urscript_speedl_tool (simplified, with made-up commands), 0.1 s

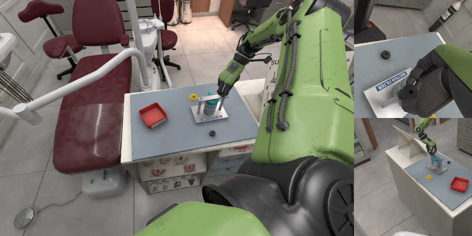R 221 503 512, 1 100 9, -75 6 -66, 20, tips 16 29 124, 23 65 125, 6 63 125, -10 42 56. Base. Camera 658, 0 81 59, 100 0 0

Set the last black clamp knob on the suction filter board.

speedl(in_tool([0.000, 0.000, 0.000, 0.00, 0.00, 0.00]), a=5)
rq_move(243)
set_thumb([0.005, 0.056, -0.019])
set_index([-0.004, -0.029, -0.012])
set_middle([-0.005, -0.025, -0.011])
set_ring([0.000, 0.000, 0.000])
set_base([0.000, 0.000, 0.00])
